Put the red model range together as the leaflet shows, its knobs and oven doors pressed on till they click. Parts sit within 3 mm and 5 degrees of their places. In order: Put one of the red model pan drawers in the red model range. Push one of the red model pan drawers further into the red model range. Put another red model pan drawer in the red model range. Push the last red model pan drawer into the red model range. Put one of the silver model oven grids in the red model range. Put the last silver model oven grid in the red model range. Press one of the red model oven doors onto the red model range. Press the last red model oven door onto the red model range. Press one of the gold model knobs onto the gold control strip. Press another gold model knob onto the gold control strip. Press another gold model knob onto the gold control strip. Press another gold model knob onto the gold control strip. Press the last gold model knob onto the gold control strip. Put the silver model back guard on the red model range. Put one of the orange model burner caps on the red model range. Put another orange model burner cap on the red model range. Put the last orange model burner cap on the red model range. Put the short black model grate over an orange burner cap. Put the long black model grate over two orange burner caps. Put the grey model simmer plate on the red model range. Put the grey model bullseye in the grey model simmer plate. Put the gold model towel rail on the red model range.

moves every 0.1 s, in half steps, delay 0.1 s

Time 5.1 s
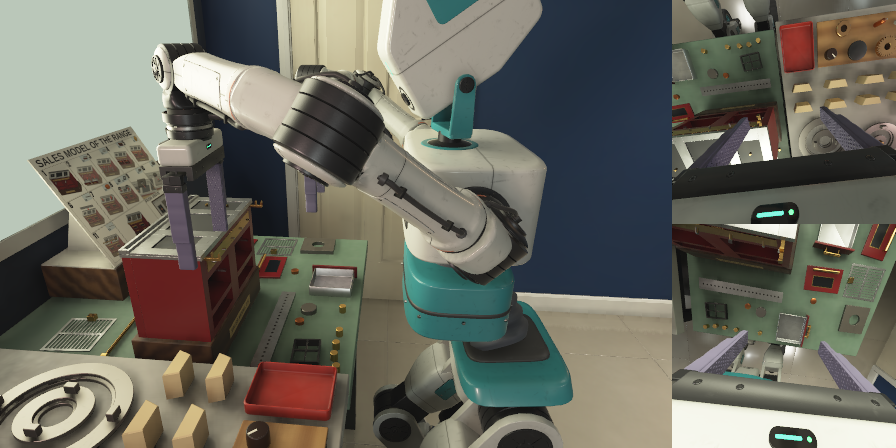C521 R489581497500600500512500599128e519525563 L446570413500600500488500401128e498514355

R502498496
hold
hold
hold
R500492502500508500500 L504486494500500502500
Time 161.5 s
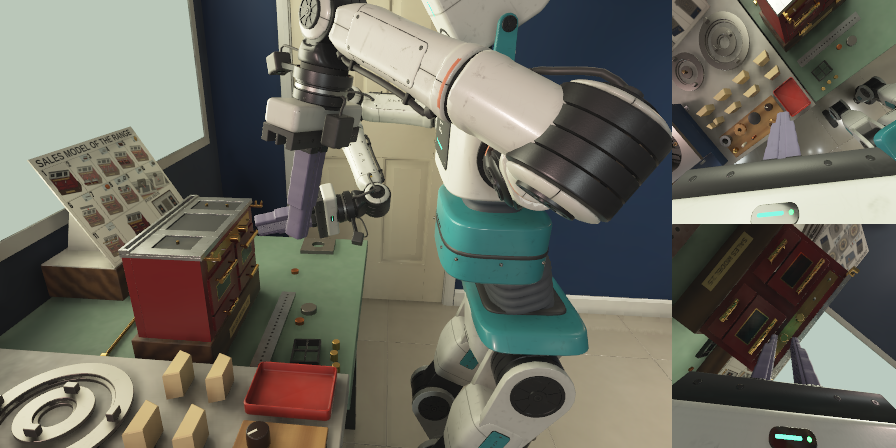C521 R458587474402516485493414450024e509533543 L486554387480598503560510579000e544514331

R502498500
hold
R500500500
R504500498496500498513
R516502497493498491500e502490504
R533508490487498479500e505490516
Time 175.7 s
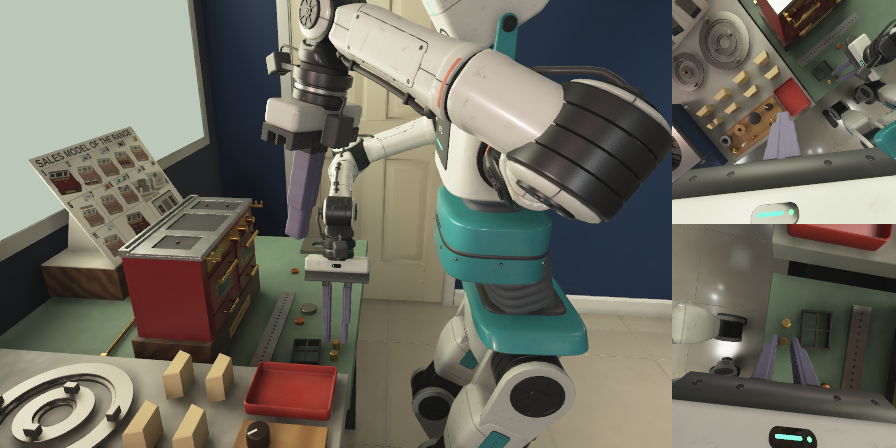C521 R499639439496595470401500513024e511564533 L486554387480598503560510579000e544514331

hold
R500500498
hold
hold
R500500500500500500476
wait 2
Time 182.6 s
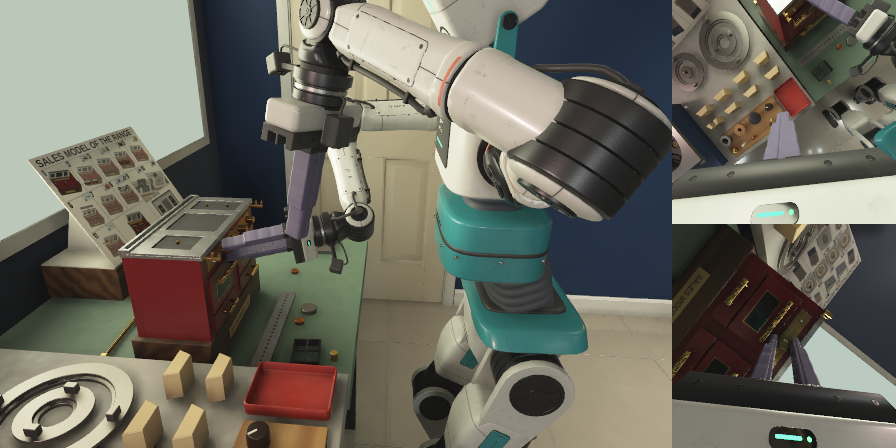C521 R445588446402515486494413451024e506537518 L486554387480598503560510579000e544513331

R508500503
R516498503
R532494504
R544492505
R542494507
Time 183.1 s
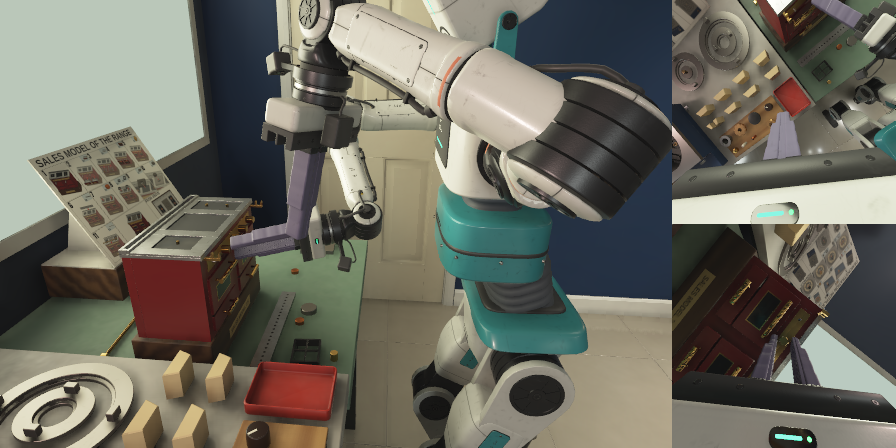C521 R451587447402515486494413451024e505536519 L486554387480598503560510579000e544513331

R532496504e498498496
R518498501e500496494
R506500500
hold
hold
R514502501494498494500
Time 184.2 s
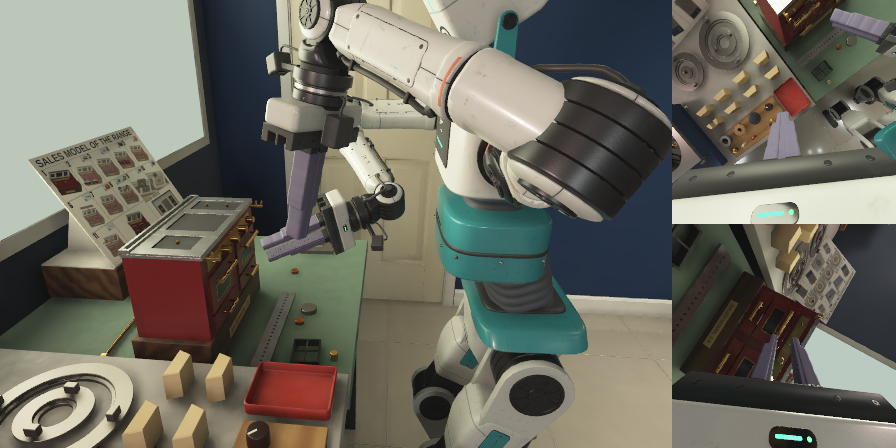C521 R467591448409533475476409467024e506537529 L486554387480598503560510579000e544513331

R565556484464496441500
R563560484466498438500
R561564484468500436500e519526549
R557566482472504434500e516522537
R554568480479506432500
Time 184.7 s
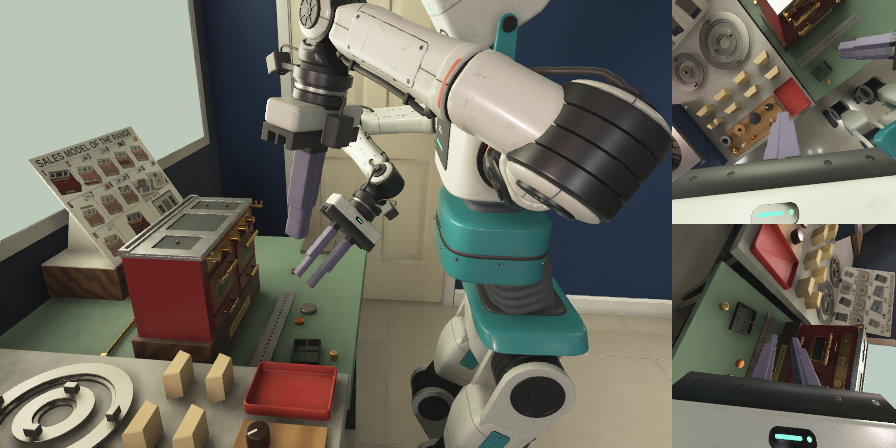C521 R485606444439566455429430495024e510545545 L486554387480598503560510579000e544513331

R550570477483508433500
R544568475486510435500
R536564474490510439500
R524550476493508453500
R513532483496506470500
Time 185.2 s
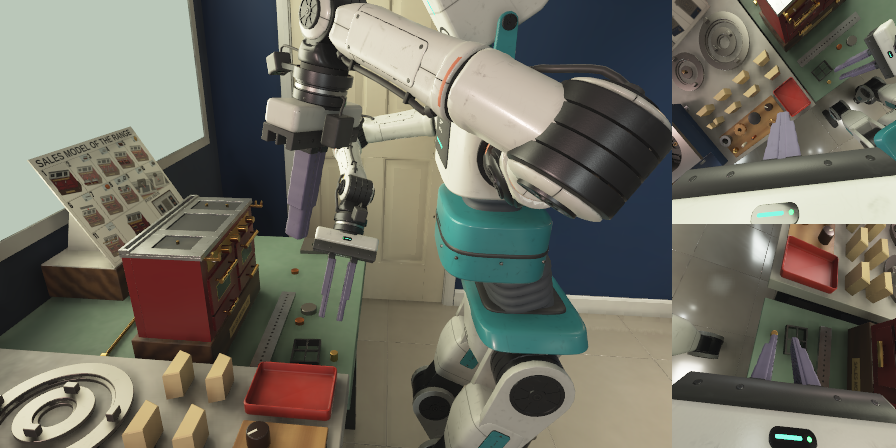C521 R497625437482583447402485510024e511552546 L486554387480598503560510579000e544513331

R505516492499502486500
R502506498500500496500
hold
R500500500
hold
R498508498
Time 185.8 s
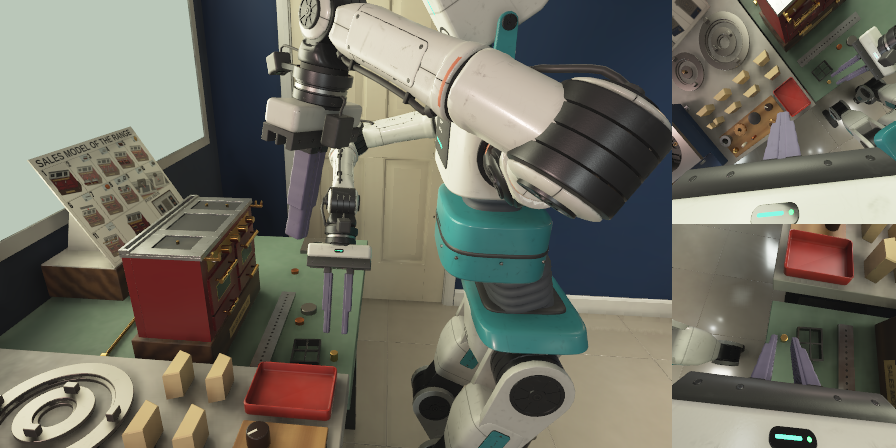C521 R499629435493584446401500513024e511555544 L486554387480598503560510579000e544513331

R496516494
R497528488
R495534482
R497534480e498516472
R497528484
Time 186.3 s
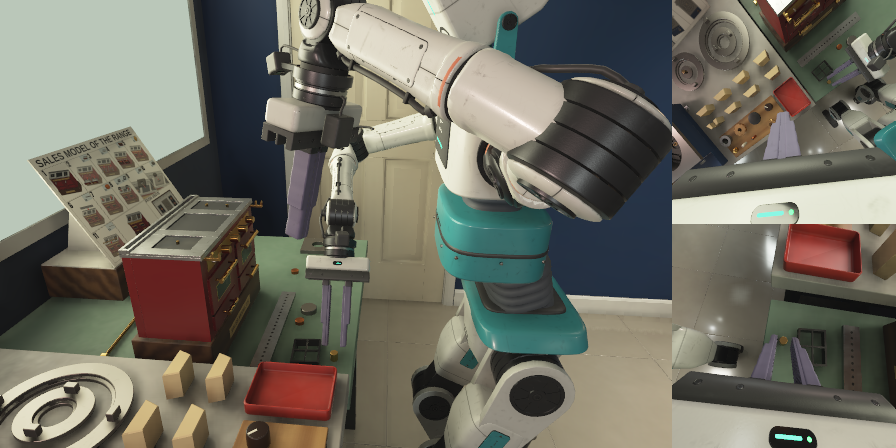C521 R498636432493584446401500513024e511558540 L486554387480598503560510579000e544513331

R499520488500500500500
R498512494
hold
hold
hold
R500500500500500500475
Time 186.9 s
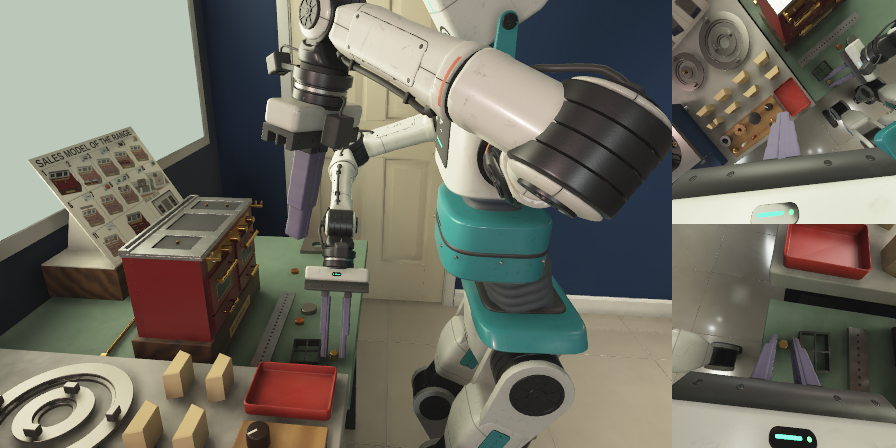C521 R498640429493584446401500513024e511560537 L486554387480598503560510579000e544513331

hold
hold
hold
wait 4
R500490500
R500478500
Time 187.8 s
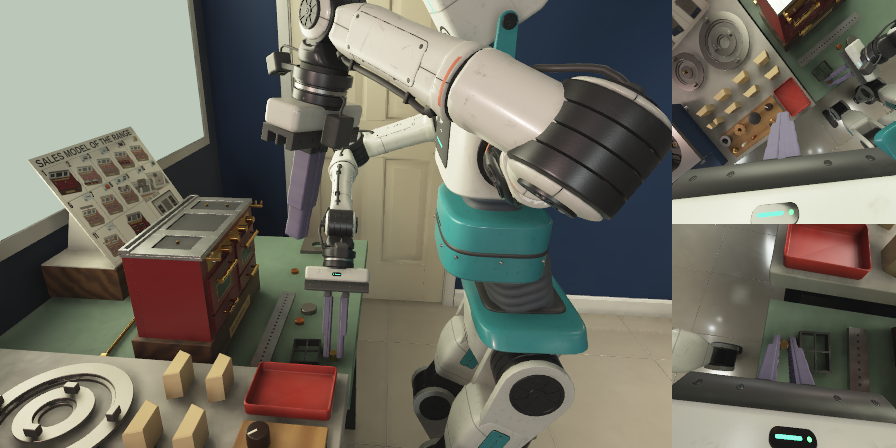C521 R498640429493584446401500513015e511560537 L486554387480598503560510579000e544513331

R500462500
R498446500502498504500
R486430499502490528500
R472418498500482554500
R462418497503478566500
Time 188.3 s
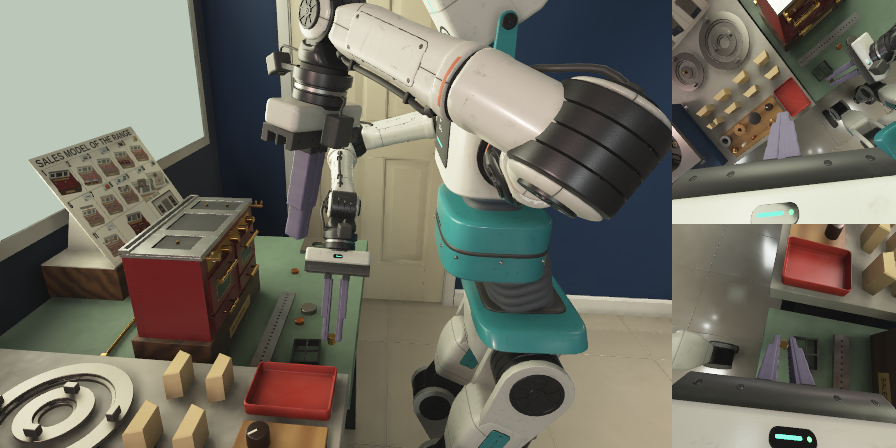C521 R496627429487583446401490509015e510553538 L486554387480598503560510579000e544513331

R456424497507480567500
R450430497513482567500e491464485
R446434498517484567500e490460475
R444436500522486566500e490460469
R440440502524490564500e492466463
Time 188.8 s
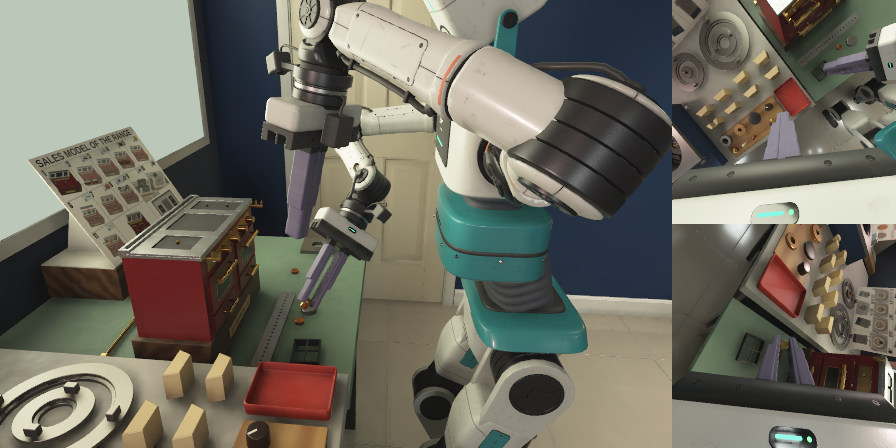C521 R484607429448567447426433488015e507543536 L486554387480598503560510579000e544513331

R436444504528492564500e491464457
R433448505532496564500e493464451
R425454507534500560500e496468448
R421460509534502556500
R425476509525502540500
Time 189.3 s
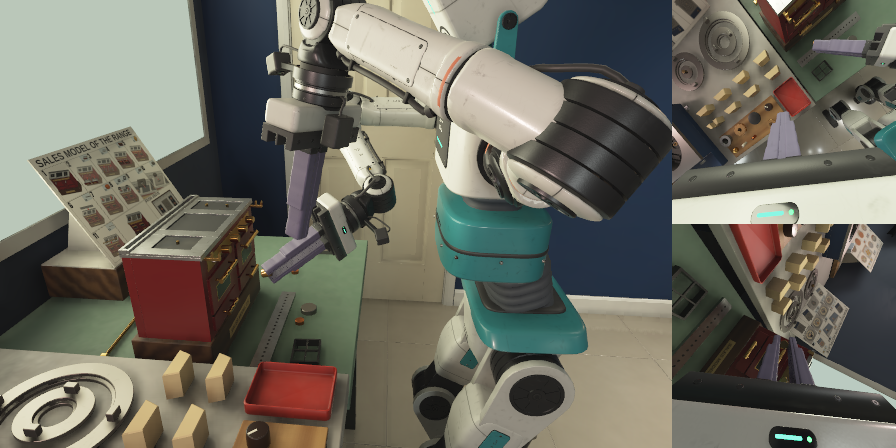C521 R466592430418539458477411461015e506533524 L486554387480598503560510579000e544513331

R435492510513502519500
R453498509
R472500506
R488500503500500500500
hold
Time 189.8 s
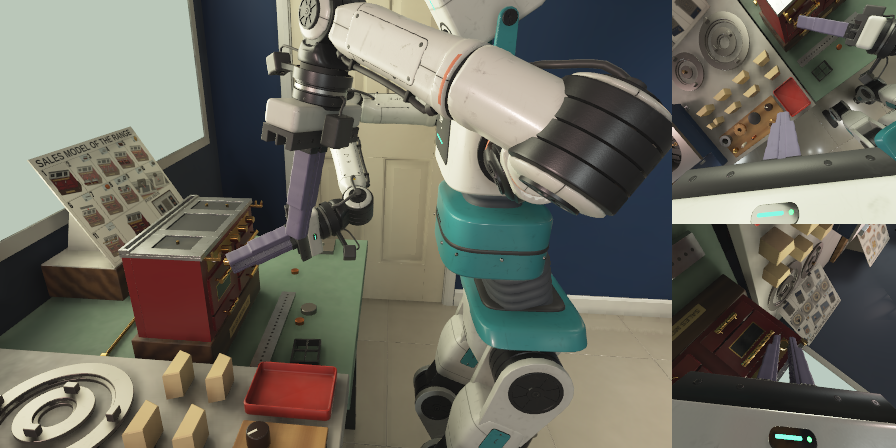C521 R450588432411527463494413450015e506531521 L486554387480598503560510579000e544513330

hold
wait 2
R494500500
R490500501500502502500
R488500503
R490500501
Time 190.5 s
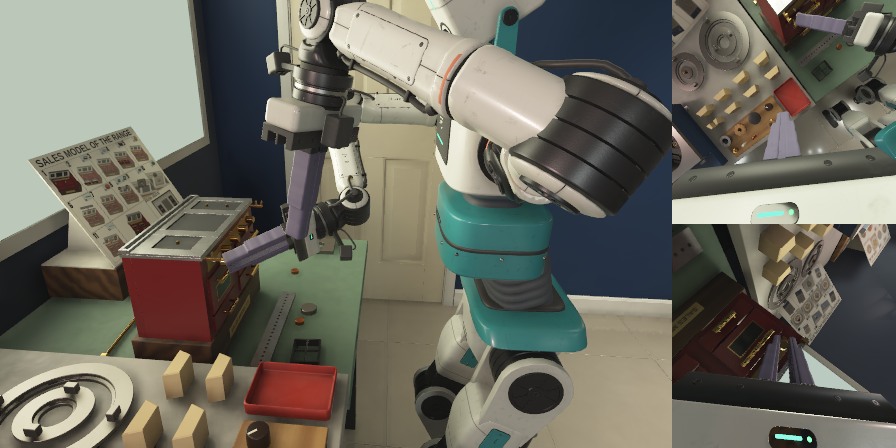C521 R449588432411527464494413450015e505532521 L486554387480598503560510579000e544512330

hold
hold
hold
R496500500
R492500501
R488500501
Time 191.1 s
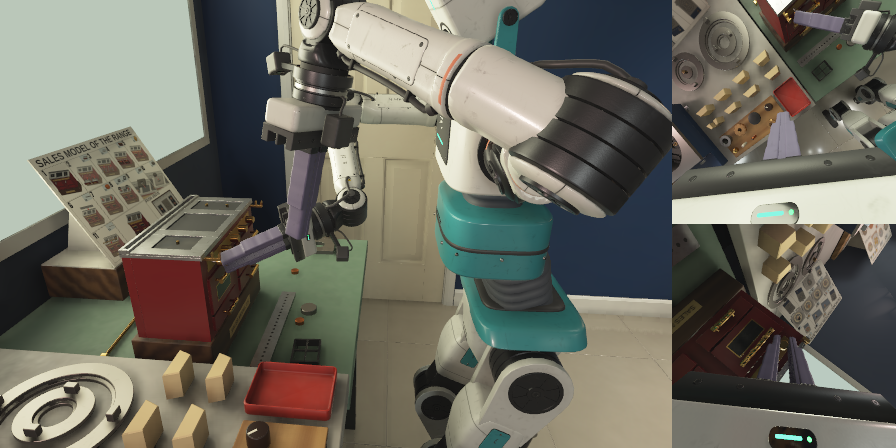C521 R447588432411527464494413450015e506532521 L486554387480598503560510579000e544512330

R486500503
R486498503
R488500501
R482500503
R478500502
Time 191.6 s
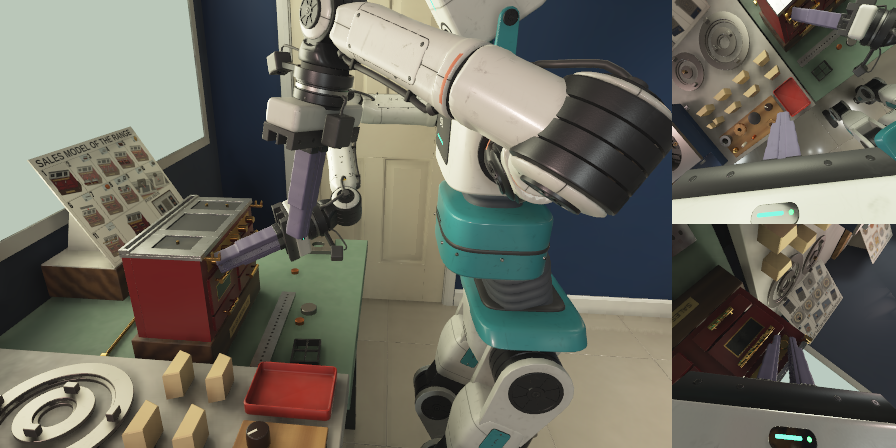C521 R445588433411527464494413450015e506532522 L486554387480598503560510579000e544512330

R476498504
R474498504
hold
hold
R492500499500502500500
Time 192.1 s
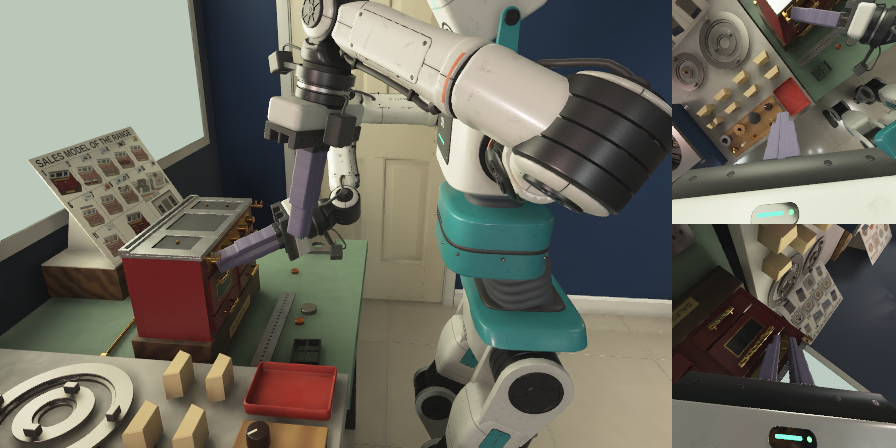C521 R445588433411528463494413450015e506532522 L486554387480598503560510579000e544512330

R488500501500502502500
R490500501
R492498499
hold
hold
hold
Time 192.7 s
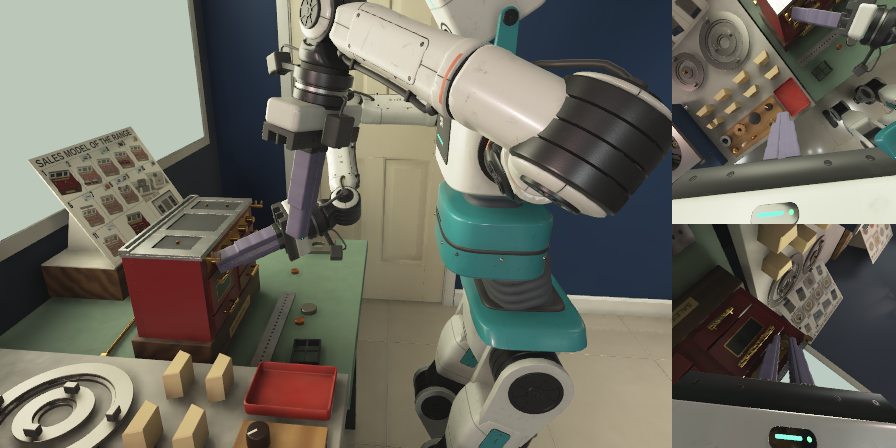C521 R445588433411527464494413450015e505532522 L486554387480598503560510579000e544512330

R500500500500500500500
hold
hold
hold
R500500500500500500510
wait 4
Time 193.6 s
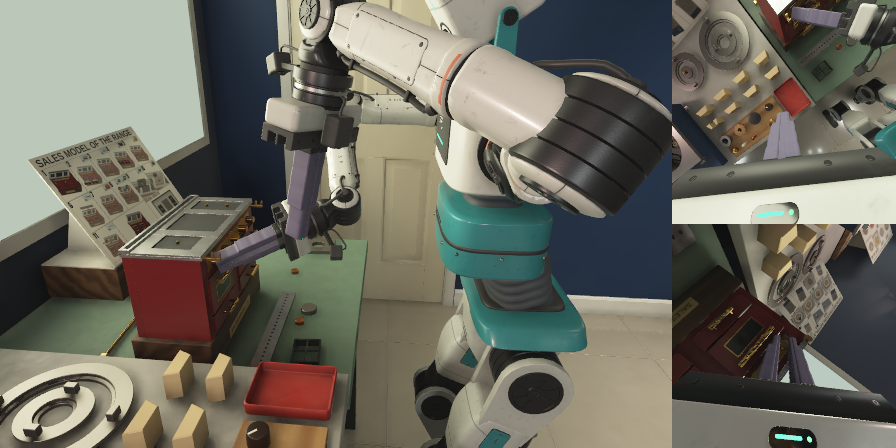C521 R445588433411527464494413450019e505532522 L486554387480598503560510579000e544512330

hold
hold
R504498504
R515494509
R531488514
R539486517
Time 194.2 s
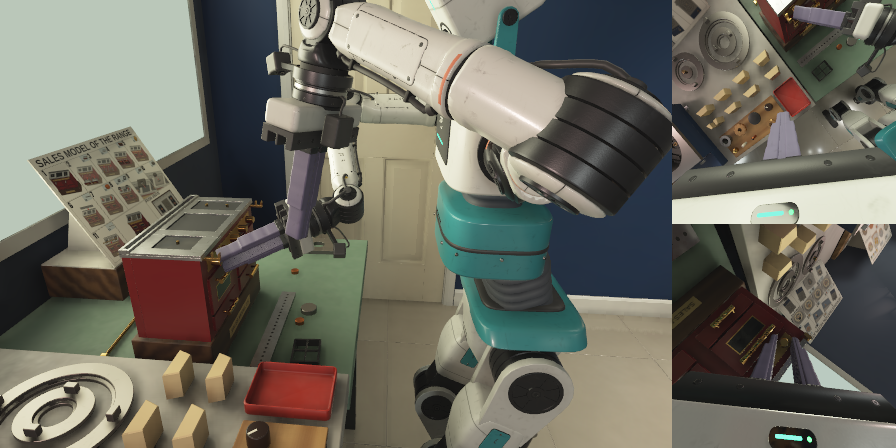C521 R447588434411527464494413450025e506532523 L486554387480598503560510579000e544512330

R535490512
R525492510
R512496505
hold
hold
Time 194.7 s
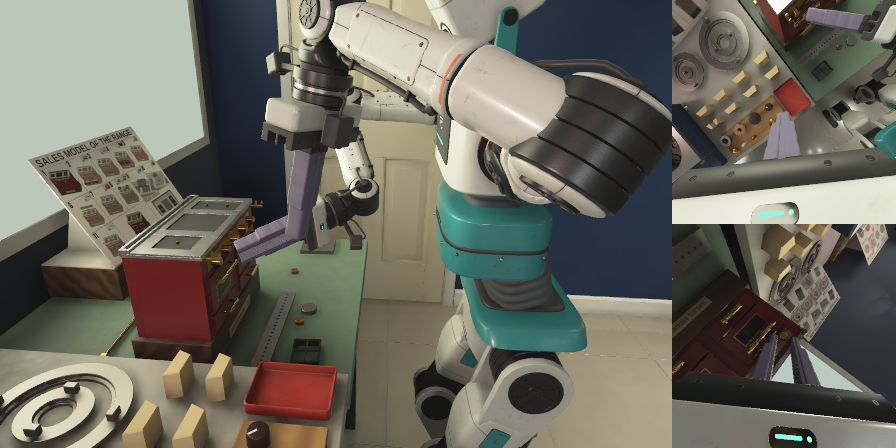C521 R454585437411527464494413450025e506530527 L486554387480598503560510579000e544512330

hold
R516498505496500496527
R535496512491500485500e503486520
R556496534482500471500
R570500557473498456500
R569508579470500446500
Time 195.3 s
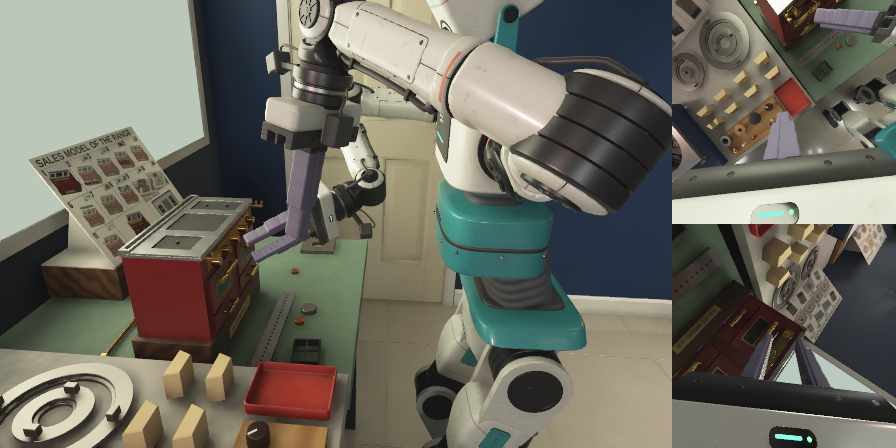C521 R461585440415535461483411457051e507528533 L486554387480598503560510579000e544512330

R562512592470504442500
R551520598472508440500e575472635
R539530601476510436500
R529542600478512434500
R522548596480514437500e574450563
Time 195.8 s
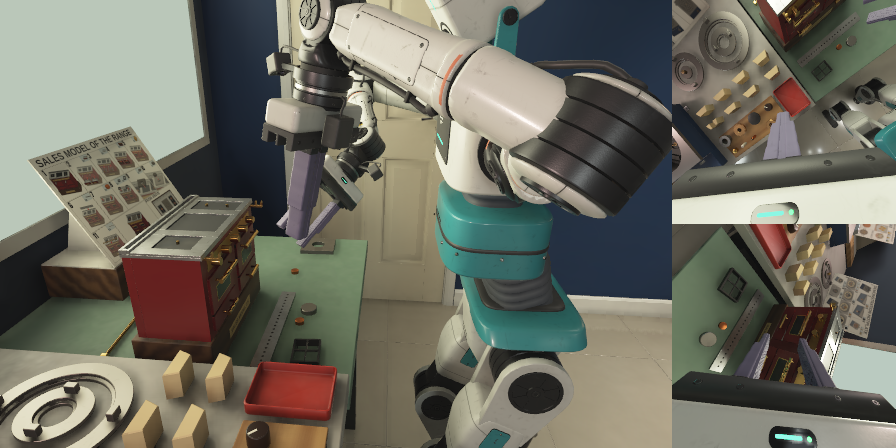C521 R477590466440564452436426482052e523522569 L486555387480598503560510579000e544513330

R508550583486514445500e546448527
R495550570491516453500e523484516
R490560561493516453500e507532515
R486580557495516452500e490558505
R479594547497514454500e473566490
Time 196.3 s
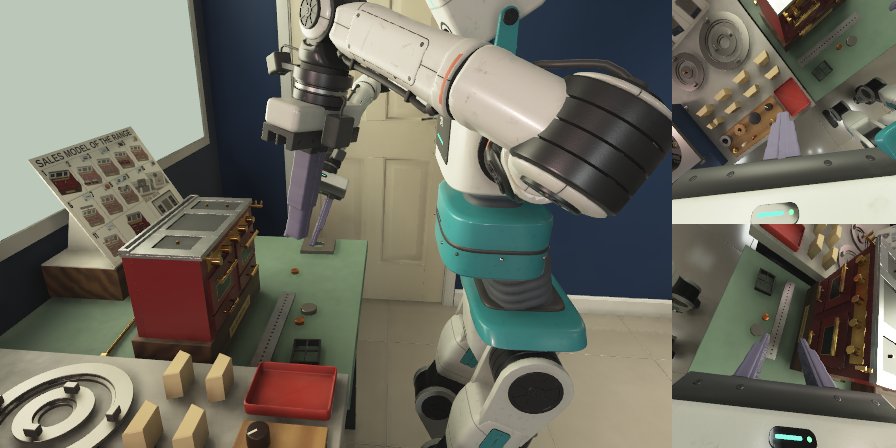C521 R478604487470581449406466501052e535518579 L486554387480598503560510579000e544513330

R472598528499512460500e456566471
R469590514502510470500
R476566504501508482500
R486538501501506492500
R492516501
